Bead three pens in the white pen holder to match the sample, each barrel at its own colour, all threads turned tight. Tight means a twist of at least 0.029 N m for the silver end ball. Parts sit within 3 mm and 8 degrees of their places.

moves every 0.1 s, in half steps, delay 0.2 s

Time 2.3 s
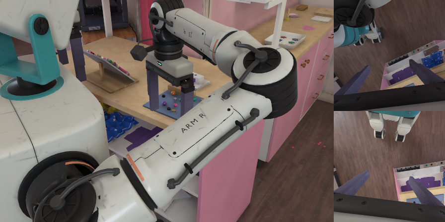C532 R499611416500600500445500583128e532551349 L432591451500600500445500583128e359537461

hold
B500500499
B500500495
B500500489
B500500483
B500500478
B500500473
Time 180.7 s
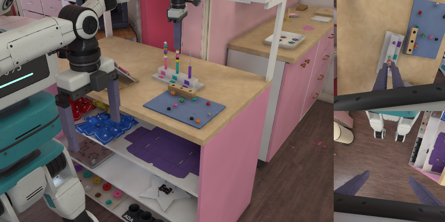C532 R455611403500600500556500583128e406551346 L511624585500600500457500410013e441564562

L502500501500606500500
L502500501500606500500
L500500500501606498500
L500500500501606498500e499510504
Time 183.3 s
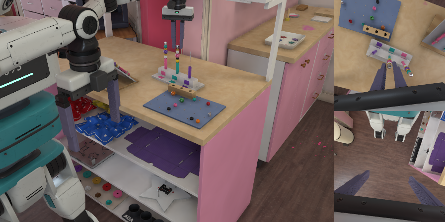C532 R455611403500600500556500583128e406551346 L511624585500600500401500513021e440566562

L502500501500394500500
L500500500501394498500
L500498500501394498500e494498501
L498500499500402500500
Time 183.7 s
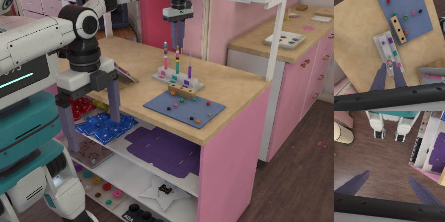C532 R455611403500600500556500583128e406551346 L512624585499600500422499437021e441565562

L501500498498440499500
L500500500500478500500
L500500500
hold
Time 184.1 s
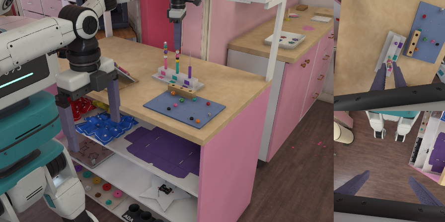C532 R455611403500600500556500583128e406551346 L512624585500600500477500403021e440565562

L500500500500502500488
hold
hold
hold
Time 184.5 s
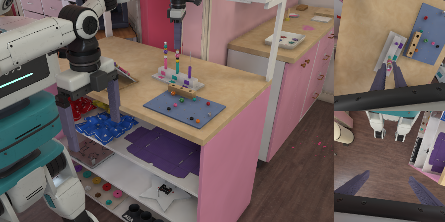C532 R455611403500600500556500583128e406551346 L512624585500600500479500402021e441565562

L500500500500506500500
L500500500500544500500
L500500500500586500500
L500500500500604500500
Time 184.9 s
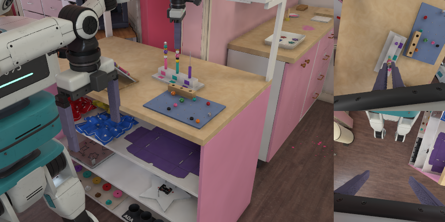C532 R455611403500600500556500583128e406551346 L511624585500600500477500403013e440565562

L500500500500606500500e503510502
L500500500500606500500
L502500501500606500500
L500500500500606500500
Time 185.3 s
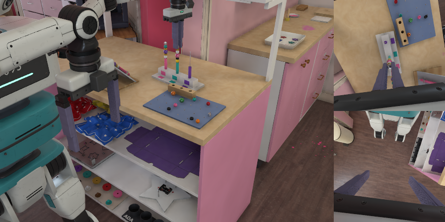C532 R455611403500600500556500583128e406551346 L511624585500600500418500442013e440566562

L500500500500606500500
L500500500500606500500
L500500500500608500500e503512502
L502500501500608500500
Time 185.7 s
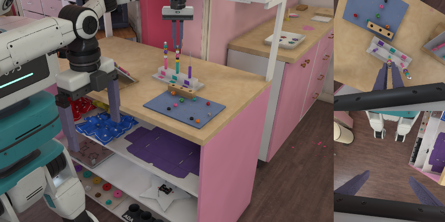C532 R455611403500600500556500583128e406551346 L511624585500600500402500519013e440566562

L502500501500598500500
L500500500500562500500
hold
hold
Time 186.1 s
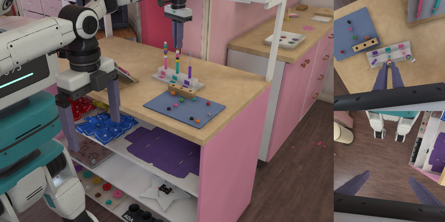C532 R455611403500600500556500583128e406551346 L511624585500600500444500583013e441568563

hold
L500500500500500500510
L500500500500500500508
hold
hold
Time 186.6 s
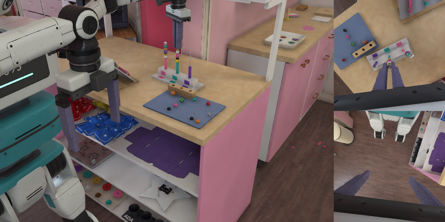C532 R455611403500600500556500583128e406551346 L511624585500600500452500588013e441567563

hold
hold
L500500500500476500500
L500500500500434500500
L500500500501404498500
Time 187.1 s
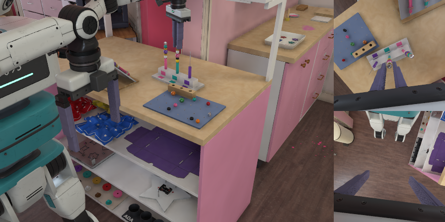C532 R455611403500600500556500583128e406551346 L511624585500600500450500587021e441567563

L500500500500394500500e497500500
L500500500500392500500
L500500500500392500500
L500500500500394500500
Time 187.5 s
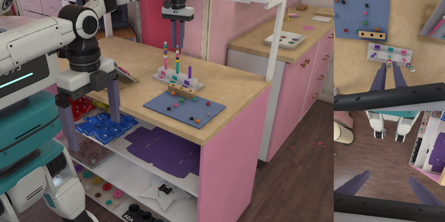C532 R455611403500600500556500583128e406551346 L511624585500600500406500533021e440567563

L500500500500394500500e498500499
L500500500500394500500
L500500500500394500500
L500500500500394500500
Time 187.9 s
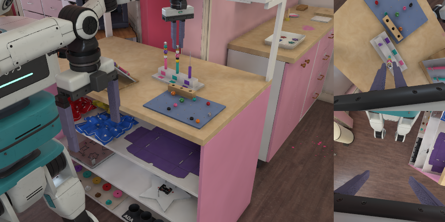C532 R455611403500600500556500583128e406551346 L511624585500600500411500454021e440566562

L500500500501392498500
L500500500501416498500e496502502
L500500500500462500500
hold
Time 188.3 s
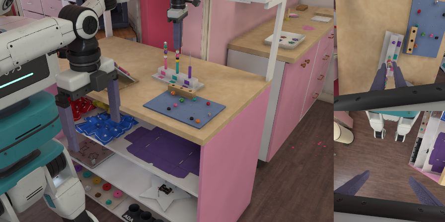C532 R455611403500600500556500583128e406551346 L511624585500600500470500405021e440564562

L500500500500500500500
hold
hold
L500500500500500500488
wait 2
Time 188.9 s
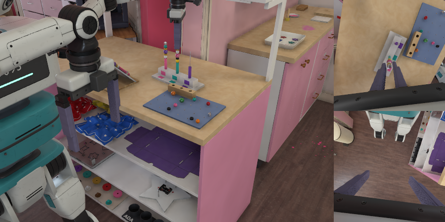C532 R455611403500600500556500583128e406551346 L511624585500600500479500402021e440565562

hold
hold
hold
L500500500500524500500
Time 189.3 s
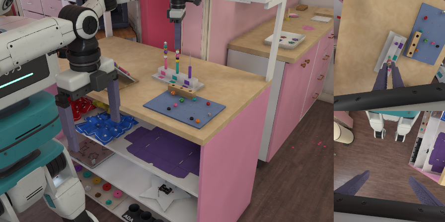C532 R455611403500600500556500583128e406551346 L511624585500600500479500402013e440565562

L500500500500566500500
L500500500500596500500
L500500500500606500500
L500500500500606500500
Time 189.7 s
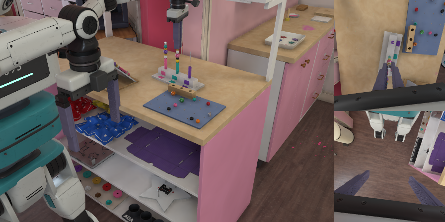C532 R455611403500600500556500583128e406551346 L511624585500600500448500414013e440565562

L500500500500606500500
L502500501500606500500e502510501
L502500501500606500500
L500500500500608500500
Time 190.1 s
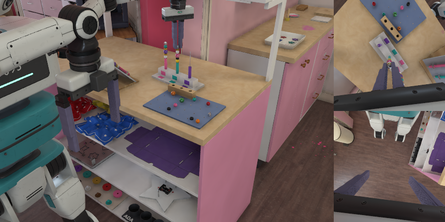C532 R455611403500600500556500583128e406551346 L511624585500600500402500478013e440565562

L500500500500608500500
L500500500500606500500
L500500500500606500500e502508501
L500500500500582500500
